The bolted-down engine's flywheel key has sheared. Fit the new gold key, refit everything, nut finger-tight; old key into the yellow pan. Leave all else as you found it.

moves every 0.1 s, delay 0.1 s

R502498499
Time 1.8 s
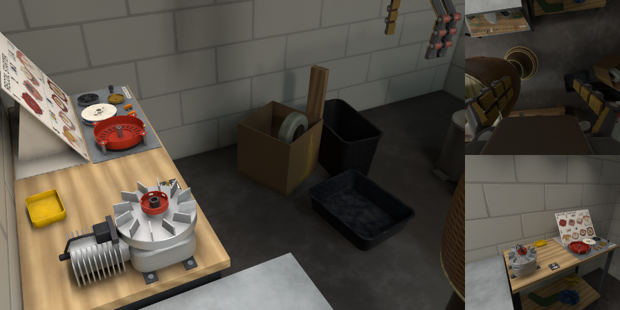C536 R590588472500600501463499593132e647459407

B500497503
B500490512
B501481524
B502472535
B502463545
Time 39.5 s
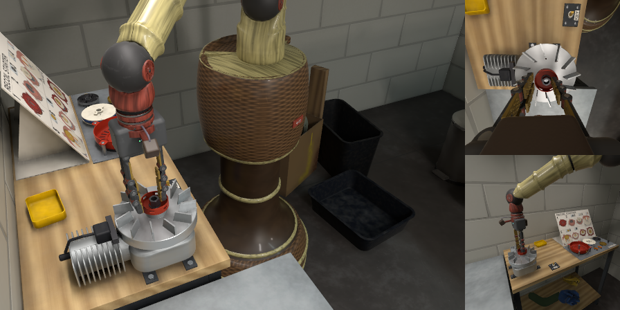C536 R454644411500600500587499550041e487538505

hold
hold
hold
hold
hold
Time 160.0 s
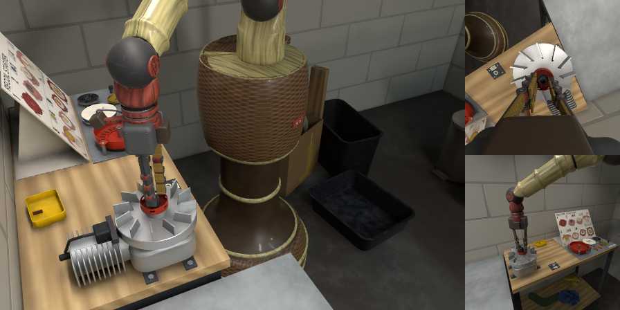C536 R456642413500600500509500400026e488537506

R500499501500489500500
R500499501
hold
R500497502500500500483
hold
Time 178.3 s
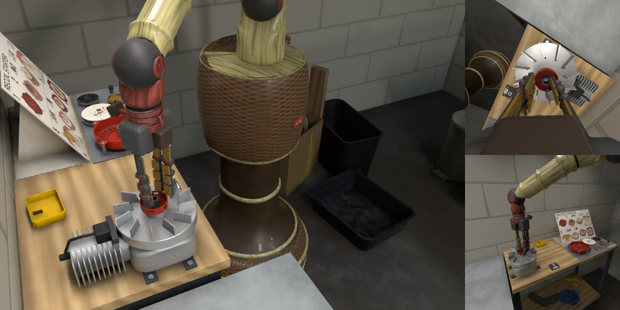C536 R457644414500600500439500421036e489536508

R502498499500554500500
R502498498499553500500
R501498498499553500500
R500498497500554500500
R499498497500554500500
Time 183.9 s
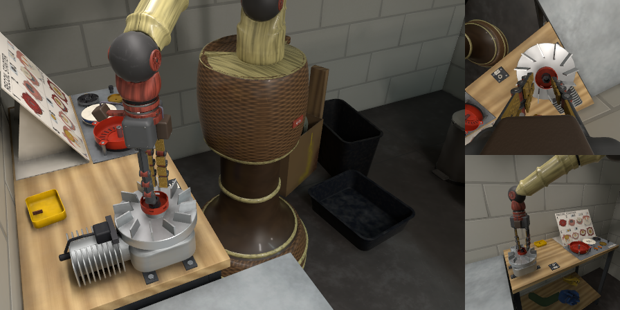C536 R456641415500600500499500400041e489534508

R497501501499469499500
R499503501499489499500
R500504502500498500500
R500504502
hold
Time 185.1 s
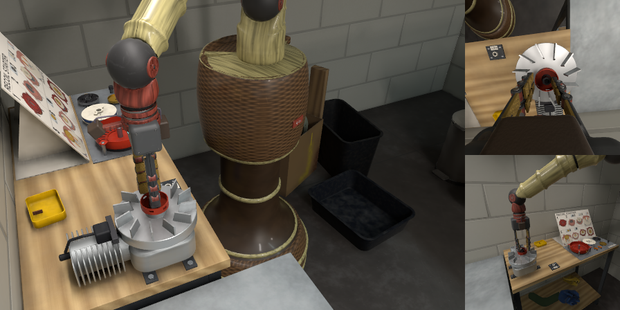C536 R455644415500600500537500407041e488536507

hold
hold
R501498503500512500500
R503498503500534500500
R504498503500549500507
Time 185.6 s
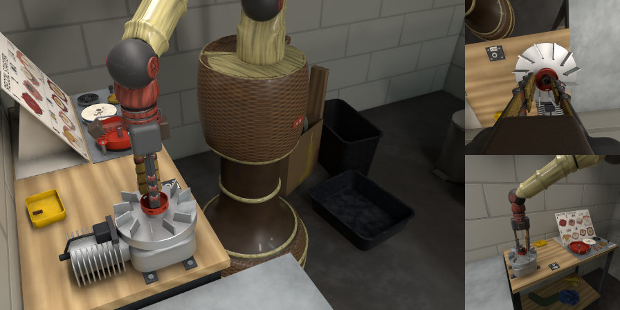C536 R455644415500600500530500405036e488536508

R505498502500553500500
R504498501500553500500
R504498500500553500500
R503498499500554500500
R503498498500554501500
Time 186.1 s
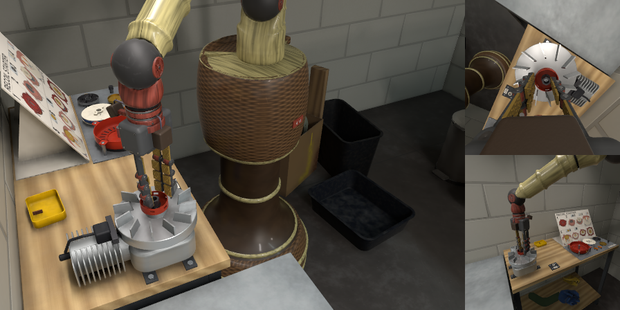C536 R457644414500600500439500421036e489536507

R502498498500553501500
R501498498499553500500
R500498497499554500500
R499498497500554501500
R498498497500553501500
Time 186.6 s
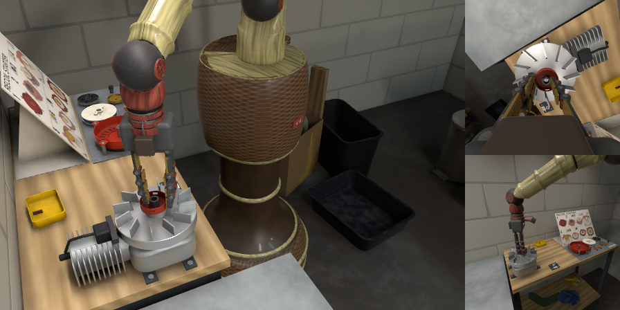C536 R458644412500600500400500509036e489537506

R497498498499553501500
R497498498499554501500
R496498499500554501500
R496498500500554500500
R495498501500553500500
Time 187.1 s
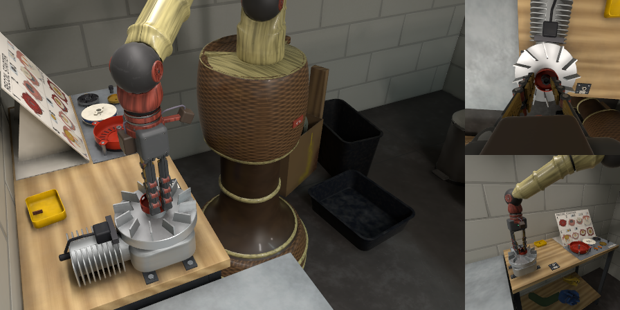C536 R457644411500600500455500589036e489539505

R495498502500553501500
R495498502501553501500
R496498503501554501500
R496498504500554501500
R497498505500553501500
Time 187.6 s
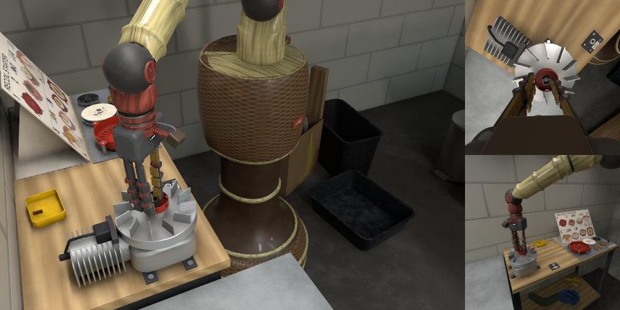C536 R455644411501600500551499586036e487540505

R497498505500553501500
R498498506501554501500
R499498506501554501500
R499498505500541501500
R499498504500520501500
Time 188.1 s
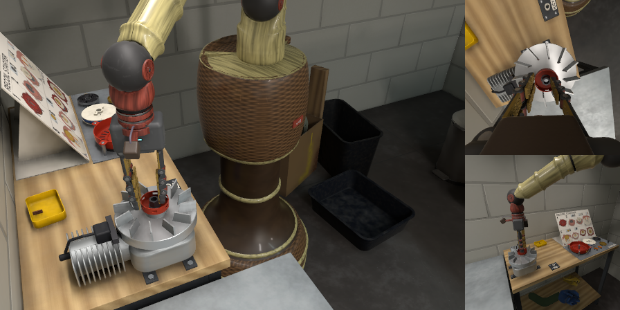C536 R454644412500600500600500502036e487538506

Re499510496
R499498502
hold
hold
R499498502500500500510
R499498502500500500504
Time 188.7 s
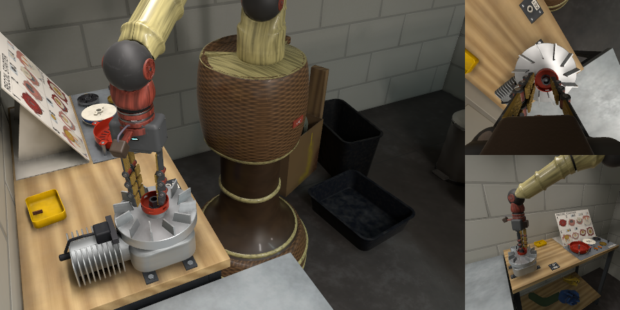C536 R454644413500600500599500485036e487538507

hold
hold
hold
hold
R501496501
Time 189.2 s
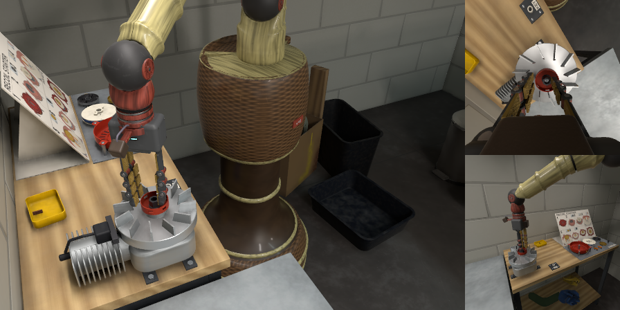C536 R453644413500600500599500484040e487538507

R501493501
R500491501500487500500
R500490499500466500500
R501493498500452500500
R502496497500447500500
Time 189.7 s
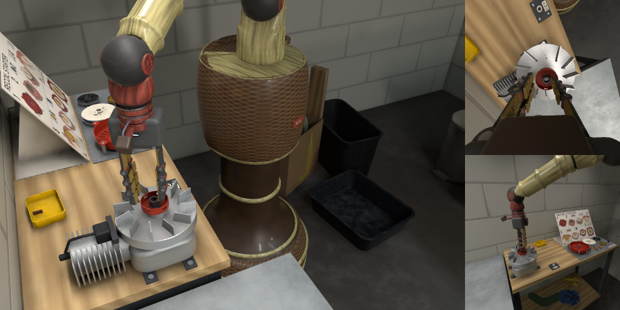C536 R454641413500600500600500508040e487538507

R502498498500446500500
R503498499499447499500
R503498500500447499500
R503498500500447500500
R504498500500446500500
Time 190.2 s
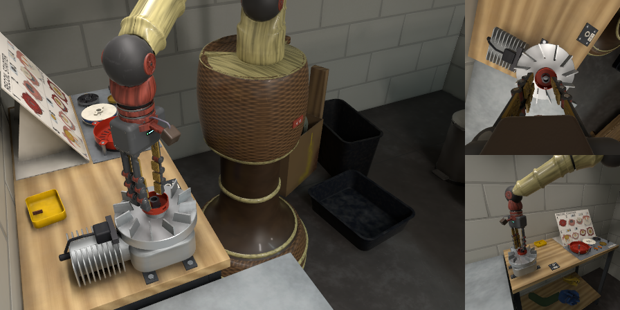C536 R455641411500600500547500588040e488538506

R505499501500446499500
R504498503500447499500
R503498504499447499500
R503498504499447500500
R503498504500447500500
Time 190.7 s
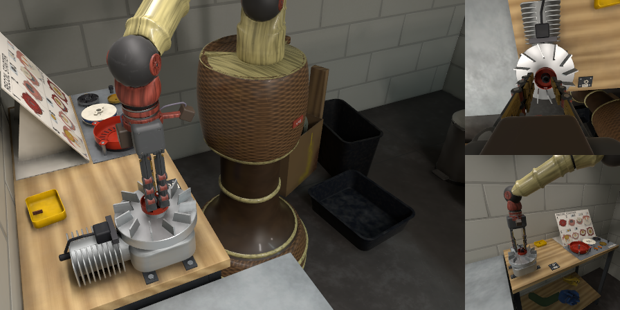C536 R457641411500600500451500587040e489538506

R503498504500446500500
R501498505500446499500
R500498506500447499500
R500498506499447500500
R499498506499447500500
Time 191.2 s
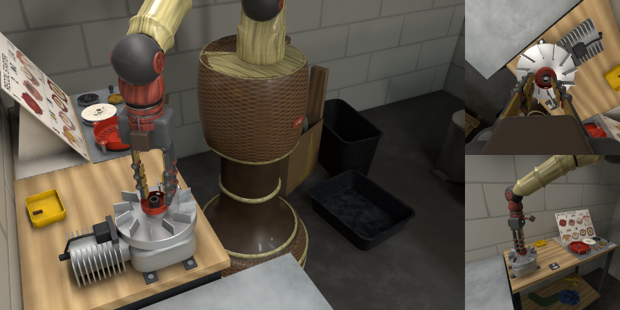C536 R458641412500600500400500505040e489536507

R499498506500447500500
R498498505500447500500
R497499504500446500500
R496498504500446499500
R496498504500447499500
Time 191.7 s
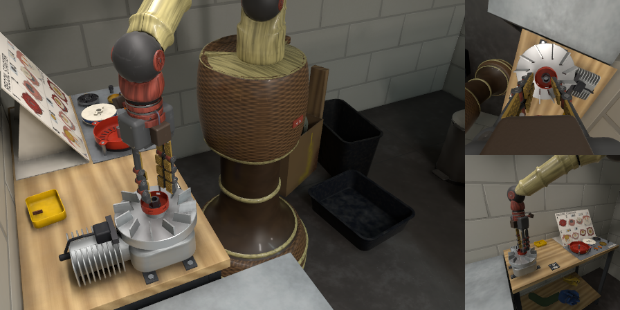C536 R457641414500600500443500418040e489535508

R496498502499447500500
R496498501499447500500
R497499501500459500500
R499503501500480500500
R500505502
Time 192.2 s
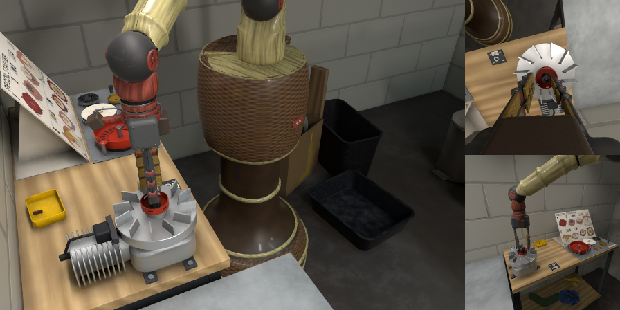C536 R455641415500600500532500405040e488535508

R500505502
R500503502
R500501502500500500500
hold
hold
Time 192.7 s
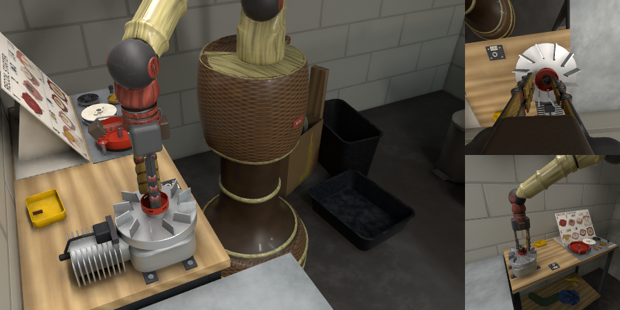C536 R455644415500600500536500407040e488536507

R500498502500500500482
hold
hold
R500498501
hold
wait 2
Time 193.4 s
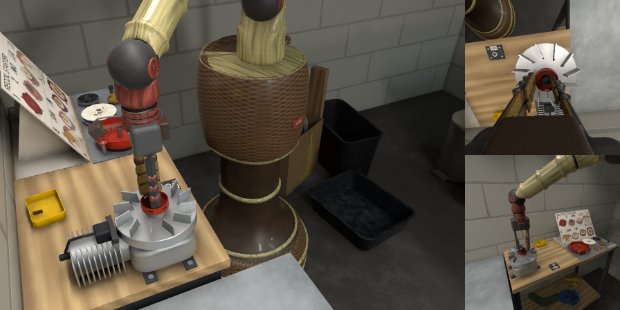C536 R455644415500600500536500407036e488536507

hold
hold
hold
hold
hold
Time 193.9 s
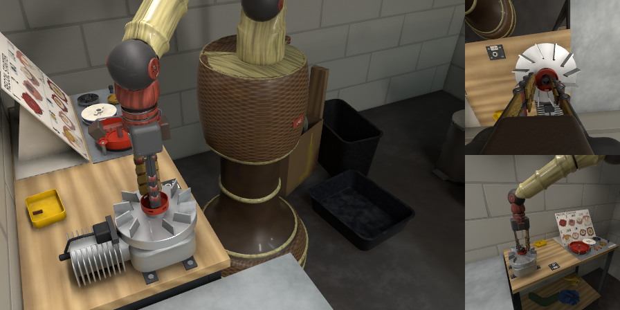C536 R455644414500600501537501407035e488536507

hold
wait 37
R500498503499502499500
R500498503499512500500
R501498503499525500500
R503498503499539500500
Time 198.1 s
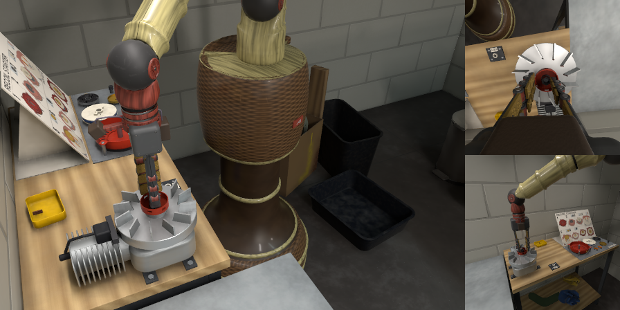C536 R455644414500600501530501405035e488536507

R504498503499550500500
R504498502499556500500
R504498501499557500500
R504498500499557501500
R503498499499557501500
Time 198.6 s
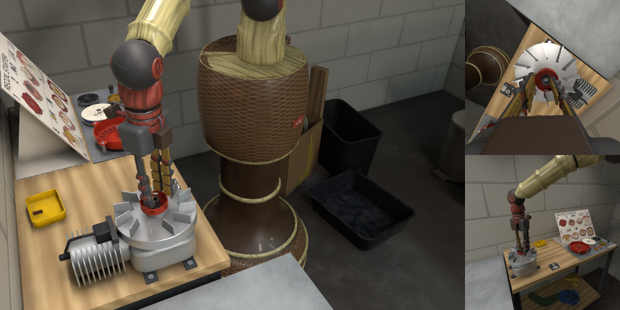C536 R457644414500600501445501417035e489536507

R502499498499557501500
R501499498499557501500
R500499497500557501500
R499499497500557501500
R498499497500556501500
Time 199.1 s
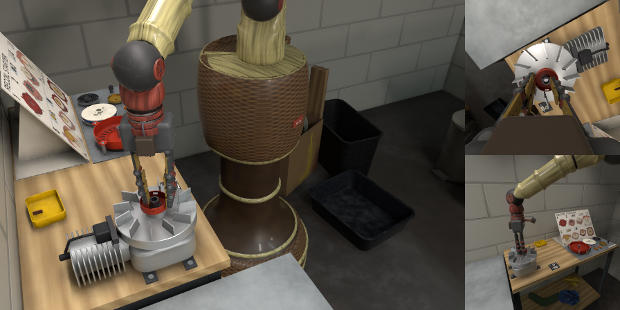C536 R458644412501600500400501507035e489537506

R498499498500556501500
R497499498500556502500
R496499499500557502500
R495499500500556501500
R495499500501556501500
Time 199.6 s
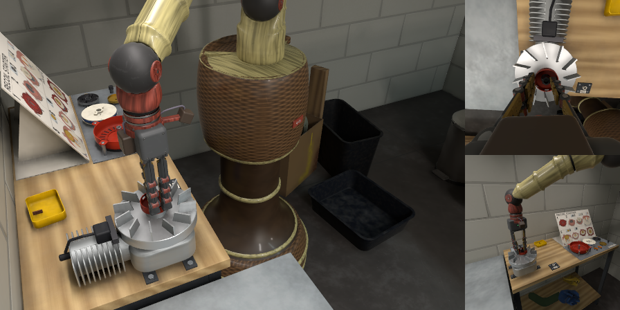C536 R457644411501600500457501590035e488539505

R495499501501556501500
R495498502501556501500
R495499504501556501500
R496499504501555501500
R496498504501547501500
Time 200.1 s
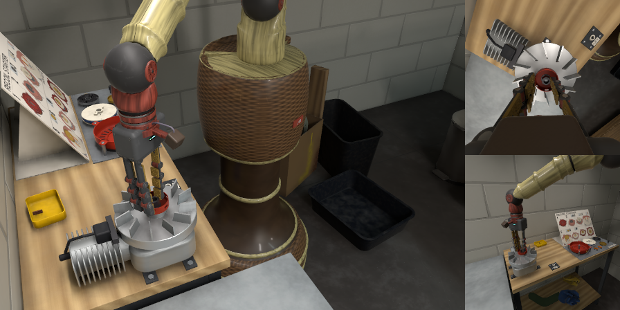C536 R455644411500600499557501582035e487539505

R497498504501537500500
R498498504501530500500
R498498504501526501500
R499498504500522501500
R499498504500519501500
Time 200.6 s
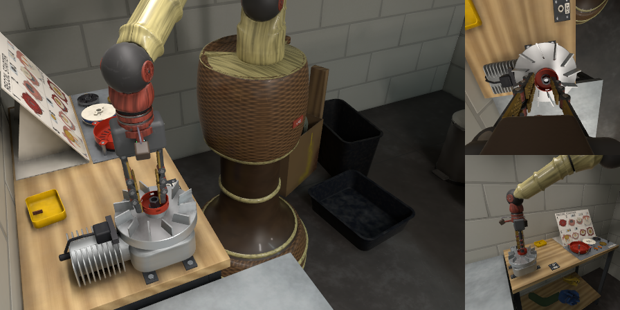C536 R454644412501600500595499530036e487539505

R499498505500517501500
R499498505501514500500
R499498504501509500500
hold
R499498503500502500500
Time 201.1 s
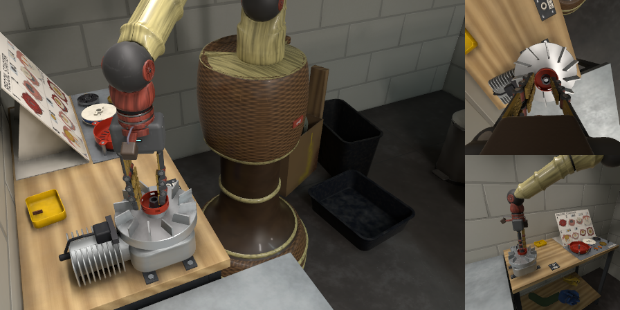C536 R454644412500600500600500506036e487538506

hold
R499498503500501500510
R499498503500501500505
hold
Re499512496
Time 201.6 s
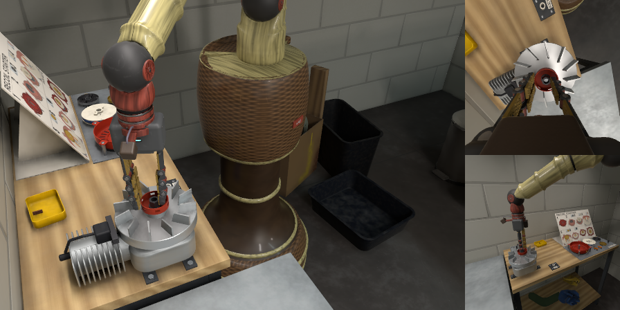C536 R454644412500600500600500505037e487538506

hold
R501495501
R501491501
R501487501
R502484502
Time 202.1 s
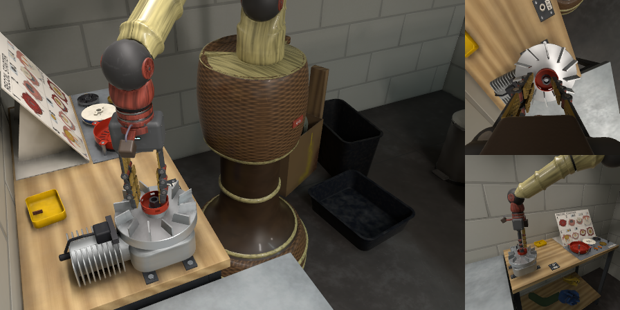C536 R454643412500600500600500504041e487538507

R504482502
R506481502
R505485502
hold
hold
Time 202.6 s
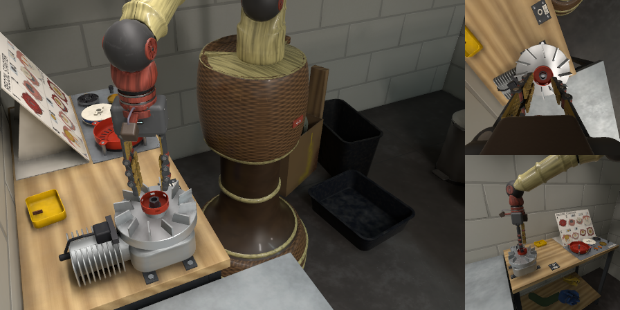C536 R456635413500600499600500504041e489534508

R500499501
hold
hold
R500497502500499500540
R501494506500495500540
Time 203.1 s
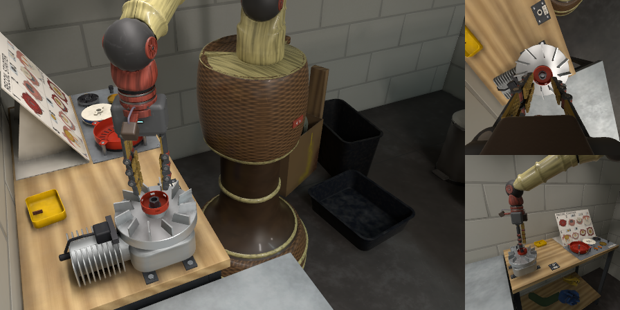C536 R456635413500600500600500504041e489534508

R503491511500489500540
R506486517500482500540
R508483522500476500540
R508481525500472500540
R508480526500471500540
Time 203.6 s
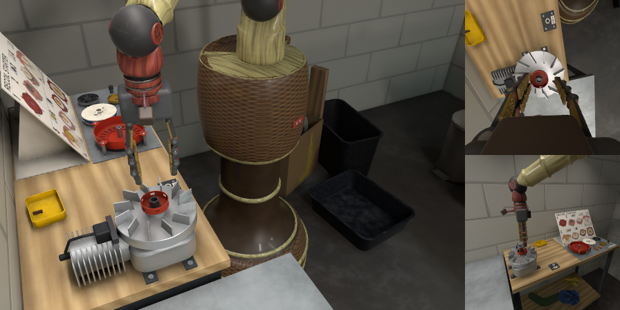C536 R458630419500600500596500530061e491527514

R508480525500471500540
R509480525501471499540
R509480525501471499540
R509480525500471500535
R508481525500472500500
